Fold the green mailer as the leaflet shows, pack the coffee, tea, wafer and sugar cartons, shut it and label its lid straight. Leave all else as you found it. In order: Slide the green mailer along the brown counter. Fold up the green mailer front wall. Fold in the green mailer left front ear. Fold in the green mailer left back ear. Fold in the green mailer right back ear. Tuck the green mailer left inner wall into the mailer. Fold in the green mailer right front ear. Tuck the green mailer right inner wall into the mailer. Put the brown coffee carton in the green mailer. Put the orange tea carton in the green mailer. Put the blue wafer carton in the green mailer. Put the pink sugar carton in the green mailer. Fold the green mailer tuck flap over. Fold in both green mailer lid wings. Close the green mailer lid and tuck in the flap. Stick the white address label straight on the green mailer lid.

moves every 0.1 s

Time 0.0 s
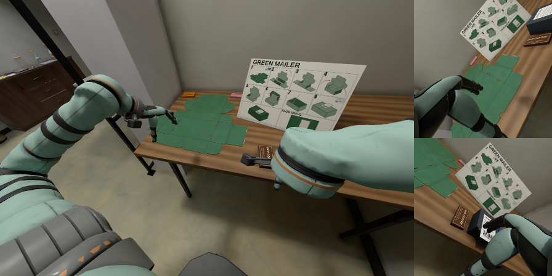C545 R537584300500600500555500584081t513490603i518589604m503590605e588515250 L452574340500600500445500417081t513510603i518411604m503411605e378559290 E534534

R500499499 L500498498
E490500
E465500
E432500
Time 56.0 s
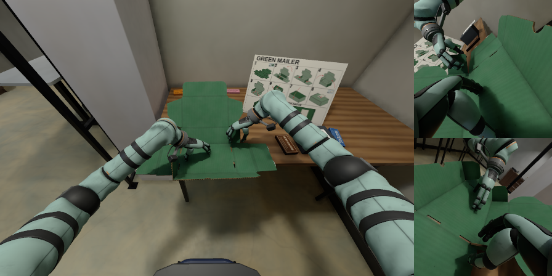C547 R531613353501599489401502513035t512516605i518563605m504563605e585577292 L488622338503600502408503462081t513510602i517411604m504409605e415596281 E500534

hold
hold
Rt501504500i500497500m500497500 Lm500505502
Rt501506500i500495500m500495500
Rt501506500i500495500m500495500
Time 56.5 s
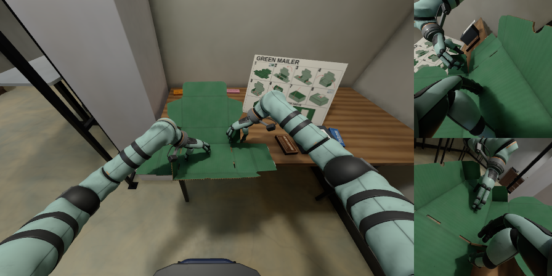C547 R531613353501599490401502513030t513518605i518560605m504561605e585577292 L488622338503600502408503462081t513510602i517411604m503410605e415596281 E500534

Rt500505500i500495500m500495500
Rt500505500i500495500m500495500
Rt500504500i500494500m500495500
Rt500504500i500494500m500495500 Lt500496501
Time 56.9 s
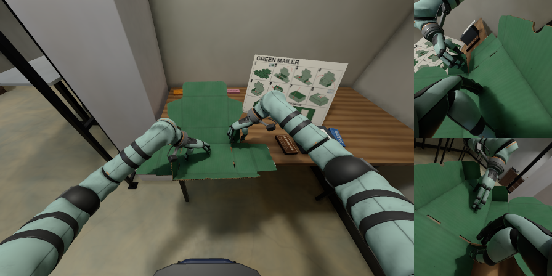C547 R531613353501599490401502513018t513524605i518554606m504555606e585577292 L488622338503600502408503462081t513510602i517411604m503410605e415596281 E500534

Rt500505500i500494500m500494500 Lm500506501
Rt500505500i500494500m500494500
Rt500505500i500494500m500494500
Ri500494500m500498500
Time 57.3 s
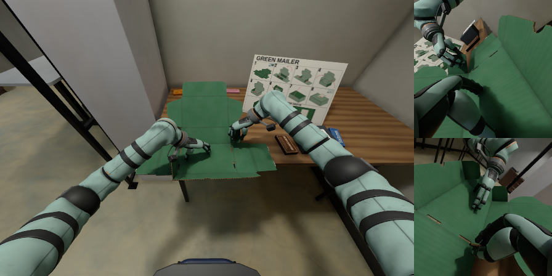C547 R531613353500599490401502513008t513528605i518547606m504549606e585577292 L488622338503600502408503462081t513511602i517411604m503410605e414596281 E500534

Rt500506498i500494498m500497498
Rt502521491i499487493m500491495
Rt504533481i498480487m500486492 Lm500506502
Rt506537477i498479486m501483491
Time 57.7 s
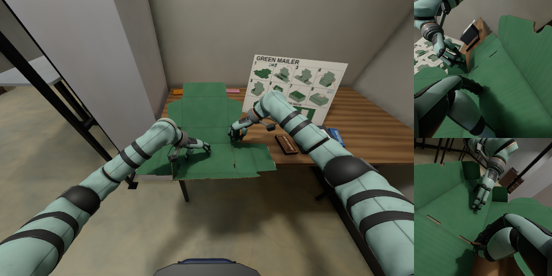C547 R531612353500599490401502513000t512533604i518541604m503550606e585577292 L489622338503600502408503462081t513511602i517411604m503410605e415596281 E500534

Rt507535478m501482490
Ri498481488
Rm503481490 Lm501507503
R502500500i498480488m500483491
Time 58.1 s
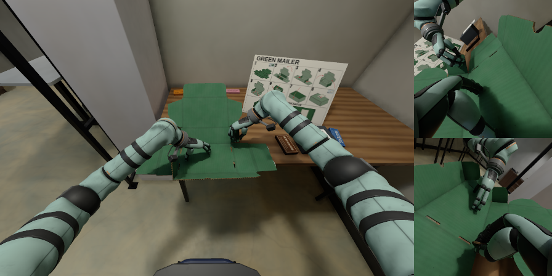C547 R531612353500599490401501513000t511534603i518541603m505549605e585577292 L489622338503600502408503462081t513510602i517411604m503410605e415596281 E500534

hold
hold
hold
Rt510533478i498480487m500483490
Lm500507501
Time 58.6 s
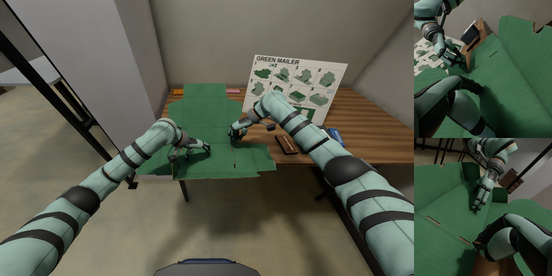C547 R531612353500599489401501513000t511534603i518541604m505549605e585577293 L489621338503600502408504462081t513510602i517411604m504410606e415596281 E500534

R502501500
R499502495502497500500
R496504489504493500500
R494506487505490500500 Lm500507502
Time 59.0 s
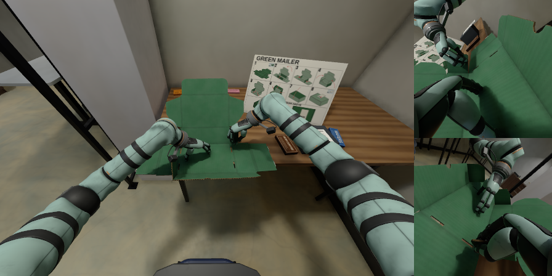C547 R529614350500600494400500506000t512534603i518542604m505546604e586579291 L488622338503600502408503462081t513511602i517411604m503410605e415596281 E500534

R492508488506489500500
R490508490507488500500t508533478i498478486m499487493
R489508492508487500500
R488508494508486499500
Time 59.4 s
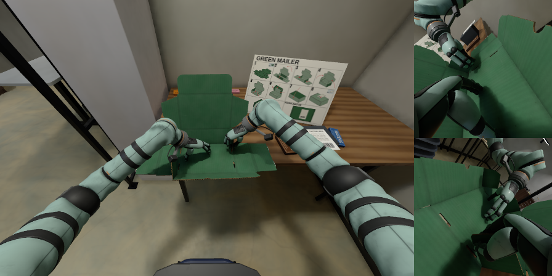C547 R525617347500600506401501487000t515535603i517544605m504542602e586582289 L488622338503600502408503462081t513511602i517411604m503410605e414596281 E500534

R488509495508486499500t506532479i498475484m500491495
R490509497507488499500m500494497
R492508498506490499500 Lm500507502
R495508498504494500500t501532479
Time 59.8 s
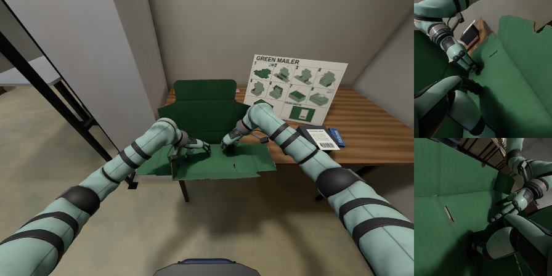C547 R521621346500599517404505472000t520535602i517544605m505538601e583585289 L488622338503600502408503462081t513511602i517411604m503410605e414596281 E500534

R497509498t499532479i498474483m499499499
hold
R499506499t499533479i499477486m500497499
Lm501507502
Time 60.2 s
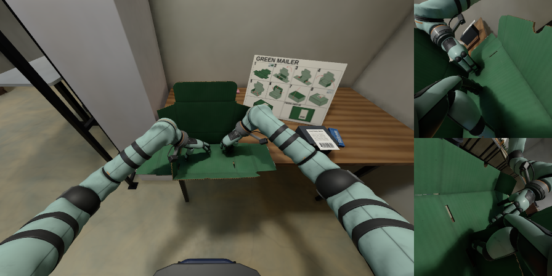C547 R521621347499598518404504471000t520535603i517543604m505537600e583586289 L488622339503600502408503462081t512511602i517411604m503410605e414596282 E500534

hold
hold
R499506499
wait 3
L498492500499498500500
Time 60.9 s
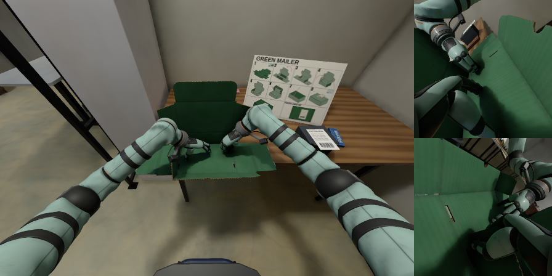C547 R521621347499598518404504471000t520535603i517543604m505537601e583586289 L488621338503600502408503461081t513509603i517411604m503411605e414596282 E500534

L496475501500496499500m501508503
R499506499500500499500 L493459504502492496500t500500501m500501500
L489454504504488493500t500503501m500495499
L482463502505485492500t500503500m500494498e483498492
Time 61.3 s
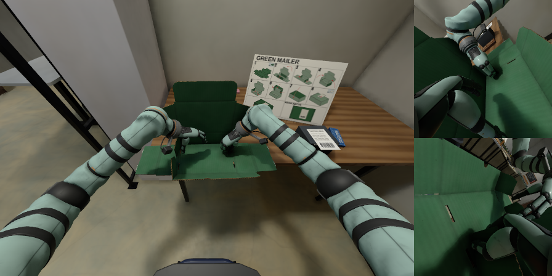C547 R521621346499598518405505471000t520535603i517543604m505537601e583586289 L485605339510599507415512449081t513509604i517411604m504414606e409591282 E500534

L476478500505484492500t500502500
L472489498505483492500m500498499
L471495496505483493500
L472499494505484494500
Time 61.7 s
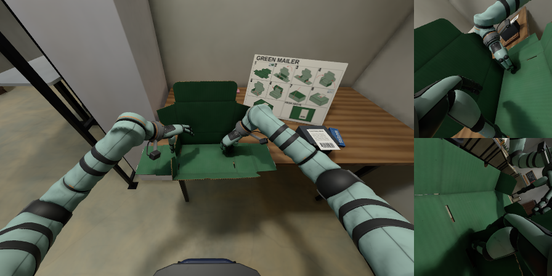C547 R521621346499598518404505471000t520535603i517543604m505537601e583586289 L473600339517597519433526431081t513510603i517411604m504411605e400594273 E500534

L476501493506485495500
L480503489506484496500
L483505485507483496500
L488508482507482496500
